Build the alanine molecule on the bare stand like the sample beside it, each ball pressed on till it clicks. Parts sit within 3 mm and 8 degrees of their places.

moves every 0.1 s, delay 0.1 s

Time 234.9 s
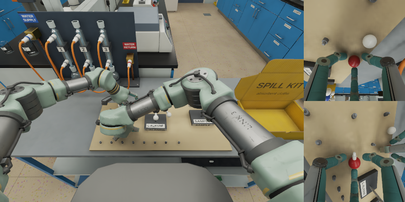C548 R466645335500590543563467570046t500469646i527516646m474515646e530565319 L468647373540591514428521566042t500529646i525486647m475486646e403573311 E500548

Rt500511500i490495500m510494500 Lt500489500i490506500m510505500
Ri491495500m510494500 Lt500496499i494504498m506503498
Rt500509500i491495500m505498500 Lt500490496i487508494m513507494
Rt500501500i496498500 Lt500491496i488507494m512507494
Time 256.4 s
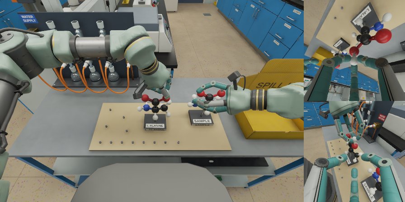C548 R538589332422545544561538569040t500472646i525514647m476514646e635565258 L508594347537590524408531525018t500517645i515491646m486492646e417540320 E500548

Lt500490496i485508492m515507492
hold
L499499499t500491496
hold
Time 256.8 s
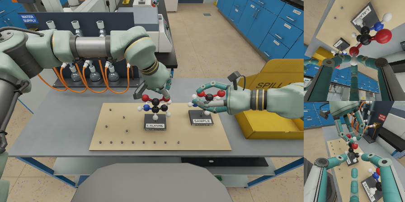C548 R538590332422545544561538569040t500472646i525514647m476514646e635565258 L508594347537590524408531525018t500517646i515490646m486492646e417540320 E500548

hold
Li486507493m514506493
L499501499t500487493i480510488m520509488
L500503499t500483491i476513484m525512484
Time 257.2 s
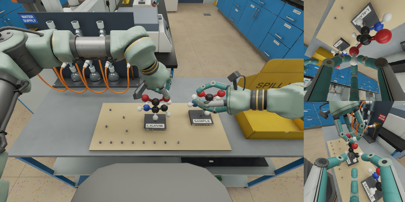C548 R538590332422545544561538569040t500472646i525514647m476514646e635565258 L508594347537590524408531525018t500517646i515490646m486492646e417539320 E500548

L500506499t500482490i475514483m525513483
L501508499t500480489i473516481m529514480
L501509499t500478487i470517478m532516477
L501510499t500476485i468519475m534518473
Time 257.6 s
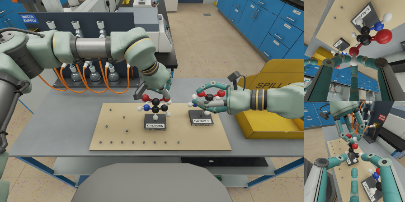C548 R538589332422545544561538569040t500472646i525514647m476514646e635565258 L508595348537589525408531525017t500516645i514491645m486492646e417540321 E500548

L501510499
hold
Lm534520472
hold
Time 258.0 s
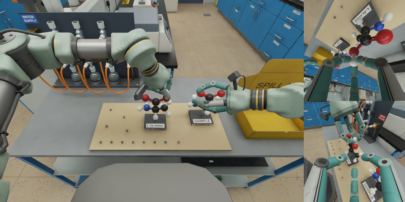C548 R538590332422545544561538569040t500472646i525514647m476514646e635565259 L508595348537589525408531525016t500515644i513490645m485492646e417541321 E500548

hold
L500509498502500497500
L500510498504499494500
hold
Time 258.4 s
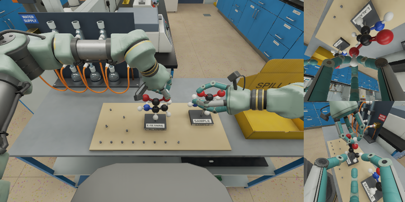C548 R538590332422545544561538569040t500472646i525514647m476514646e635565259 L508596348540587527409533526016t500515644i513490644m485492646e416542321 E500548

L500509498
L501509498500500499500
hold
hold
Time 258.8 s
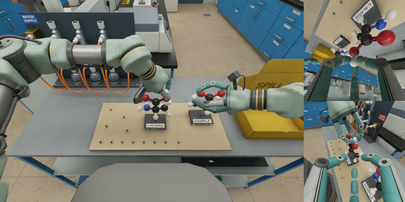C548 R538590332422545544561538569040t500472646i525514647m476514646e635565259 L508596348543585530410536527016t500515644i513490644m484492646e414544320 E500548

hold
L500505499
L499502499
L499498499
L499495499
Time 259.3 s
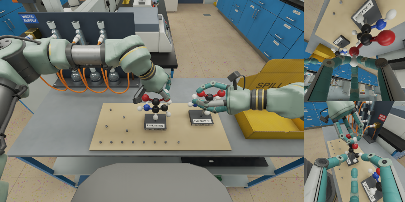C548 R538590332422545544561538569040t500472646i525514647m476514646e635565259 L508595347543586529410536527016t500515644i513490644m485492646e414544320 E500548

hold
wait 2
Lt500482490i475516483m527515481
L499497499t500493497i491506495m510505495
Lt500501500i500499500m499500500
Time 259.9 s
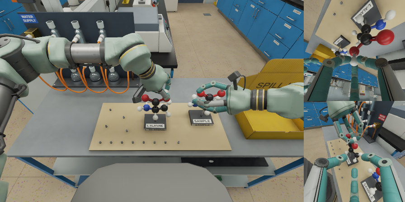C548 R538589332422545544561538569040t500472646i525514647m476514646e635565258 L508595347542586529410535526017t500516645i514490645m485493646e414543319 E500548

Lt500502500i501499500m498499500
Lt500502500i502498500m498498500
Lt500502499i502499499m498498499
Li502499499
Li501499500m499499500
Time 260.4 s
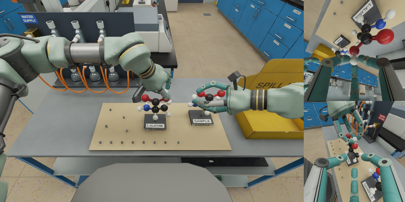C548 R538590332422545544561538569040t500472646i525514647m476514646e635565258 L508594347542586529410535526024t500519644i516488645m482491646e413543319 E500548

L498498498t500502501i502500501m497498501
L497495497t500503502i503500501
L494490495t500504502i503500501
L490483493m499499500
L485476490
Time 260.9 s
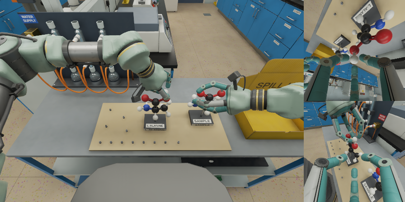C548 R538590332422545544561538569040t500472646i525514647m476514646e635565258 L507593346542586529410536526031t500523646i520488646m479489647e413542319 E500548

L476473487
L468473483
L458477481i501500500
L455481479
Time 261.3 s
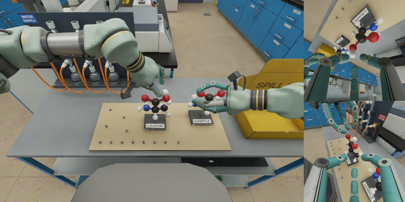C548 R538590332422545544561538569040t500472646i525514647m476514646e635565258 L499584342542586529410535526032t500524646i520488646m479488647e406537316 E500548

L459486482
L469490486
L482494492
hold
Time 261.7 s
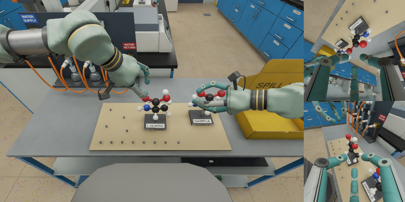C548 R538589332422545544561538569040t500472646i525514647m476514646e635565258 L487580337543586529410536526032t500524646i521488646m479488647e393535309 E500548

hold
L500499499
hold
hold
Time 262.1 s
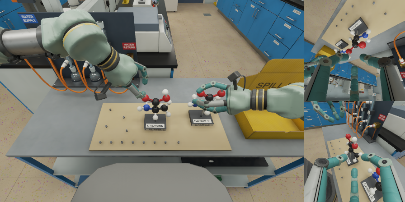C548 R538590332422545544561538569040t500472646i525514647m476514646e635565258 L485580337542586529410535526032t500524646i521488646m479488647e391535308 E500548

hold
hold
hold
hold
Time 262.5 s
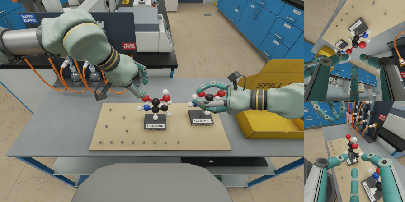C548 R538590332422545544561538569040t500472646i525514647m476514646e635565258 L486580337542586529410535526032t500524646i521488646m479488647e392535308 E500548

hold
hold
hold
hold
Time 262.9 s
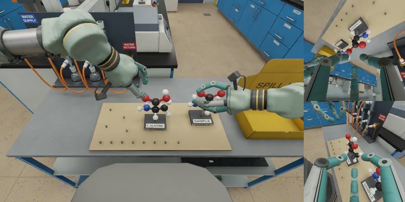C548 R538590332422545544561538569040t500472646i525514647m476514646e635565258 L486580337542586529410535526032t500524646i521488646m479488647e392535308 E500548

done
